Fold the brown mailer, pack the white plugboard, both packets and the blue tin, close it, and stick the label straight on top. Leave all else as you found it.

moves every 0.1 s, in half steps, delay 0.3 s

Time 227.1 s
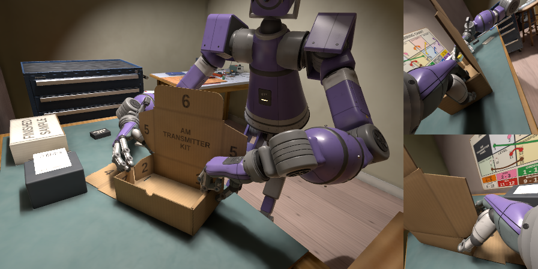C523 R466583393567554449451481415092t516496624i521602625m504604625r487602622e477573504 L515588364479597512584524452008t514465623i523442625m507442623r489455556e604561381

hold
Rm481509495
Rm481509496
Lm500501499
Rm481509496r505493502
hold
Rm481508496
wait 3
Rm481507496r505494502
hold
Rr505494501
Lm499501500
hold
hold
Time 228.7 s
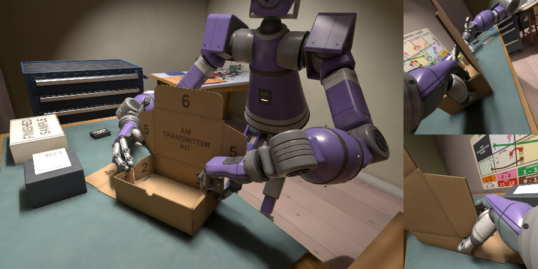C523 R466583393567554449451481415092t516496624i521602625m504604625r487602622e477573504 L515588364479597512584524452008t514465623i523442625m507442623r489455556e604561381

Rm482507496r505495501
hold
hold
Lm501501499
Rr506496502
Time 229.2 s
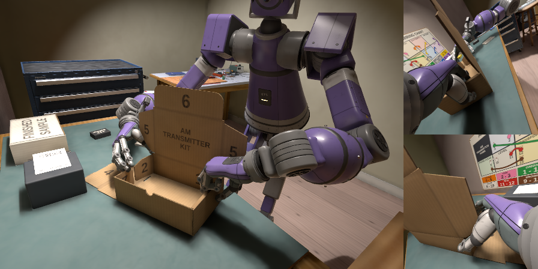C523 R466583393567554449451481415092t516496624i521602625m504603625r487602622e477573504 L515588364479597512584524452008t514465623i523442625m506442624r489455556e604561381

Rm482507497
Lt502492498
Rr506496501
Rt500500499
Rt500500499r506497501
Rt499500500
Rt500500501 Lm499501500
Rm483506496 Li501501500
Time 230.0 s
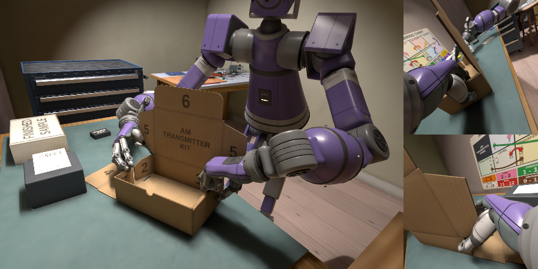C523 R466583393567554449451481415092t516496623i521602625m504603625r487602622e477573504 L515588364479597512584524452008t515464623i523442625m507441623r489455556e604561381

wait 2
Lt501493497
Rt502499499m483506497r507497500 Li499501500
Rr507498500
R505514497502498496500t500506501i500495500m494499499r503496500 L497502499t502494499i500502500r501504509
R506504501487496501500t499511501i500489500m499491500r501491500 L499504498t503485495i499508497m500505498r501504507
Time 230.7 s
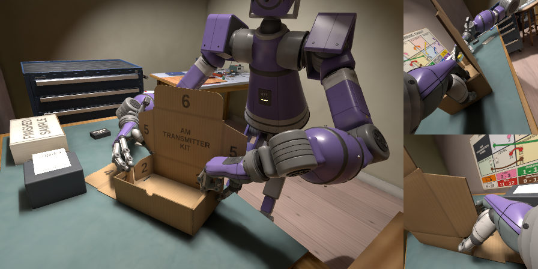C523 R466583393567554449451481415092t515496624i521602625m504603625r487603622e477573504 L515588364479597512584524452008t514464623i524442625m506441624r489455556e604561381

R501494509472494508500t499515501i500487500m500487500r501487500 L501506497t504475490i498513495m499510496r500502503
R486484519471494514500t499500500i500488500m501487500r501487500 L503506498t503474489i498513494m499511495r500500497
R466482524483498518500i500488500m501488500r500488500 L504506500i498513494m499511495
R446492523502506515500i500494500m501489500r499495500 Lt503475489i497514494m500512494r500499497
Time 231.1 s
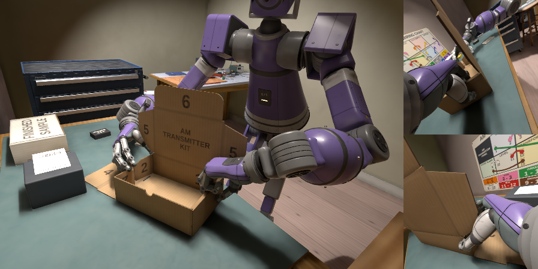C523 R467583393567551446454471416076t516502625i521592625m503596625r488595621e480576505 L514589363479597512584524452005t515463623i523443625m506442623r490459562e604561381

R431502518518514510500i500496500m500495500r500495500 L501502502500502500500r500499497
R423512514529524505500t500501500r500496500 L507500507500506500500
R433518507532526501500t501515501i499492500m500498500r500496500 L511500514500508500500
R461516499525518498500t500503500i500499500 L514500517500510500500i498515494r500499499
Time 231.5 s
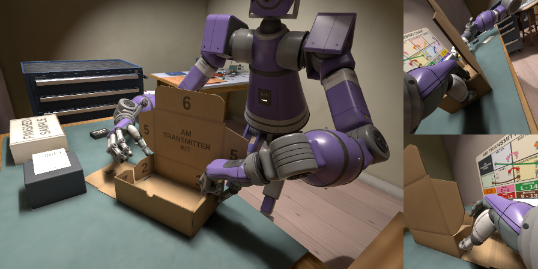C523 R456581398559557443454465418067t515500624i521582625m504582625r487585621e477573507 L515589363479597512584524452004t515462623i523443625m507442624r490458558e605561381

R493512493517508496500t500506499 L514500517500510500500
R508512490514502496500t500501499 L515500516500510500500
R511512491514500496500t500504500 L515500516500510500500
R509512492515500493500t500503500i500499500 L514500517502510499500
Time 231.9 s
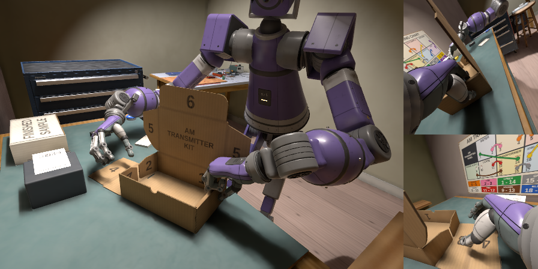C523 R448585398553566447444480420058t515506625i521579625m504581625r488581621e472568508 L518589367480597513581524446004t515462623i523443625m507443624r490457556e606562381

R509510492513500494500t500514499i500493499m500496499 L512500516502508499500
Rt500503500i500501500m500500501 L508500509
Ri500502500m500501500 L502500503500502500500
hold
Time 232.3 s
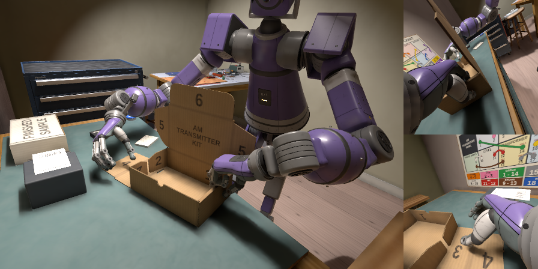C523 R449587397555568452443490419054t515510624i521579625m504580625r488581621e470567506 L520589370481597515577524441004t515462623i523443625m507443624r490457556e608562382

hold
hold
hold
hold
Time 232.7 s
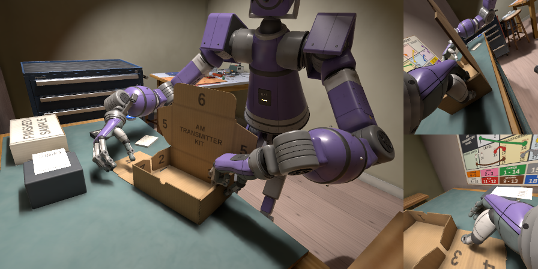C523 R450587397556569454443491418052t515513624i521580625m504581625r488581621e470567505 L521589371481597515577524440004t515462623i523443625m507443624r490457556e608562382

hold
R529502482505500497500 L502506499
R555506463512498492500 L502514499
R568506450513498491500 L502518499
R559506448512498492500 L502520499
R543504449508498495500 L502520499
R529502448505500497500
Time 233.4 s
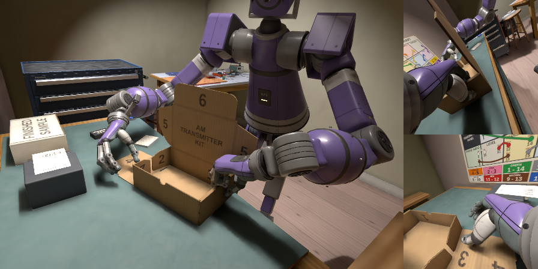C523 R457588392558569458444497418052t515513624i521580625m504581625r488581621e471568499 L521590371481597515576524440004t515462623i523443625m507443623r490457556e609562382

R517502449 L502520499
R510502453
R504502469t500501500
R499500491
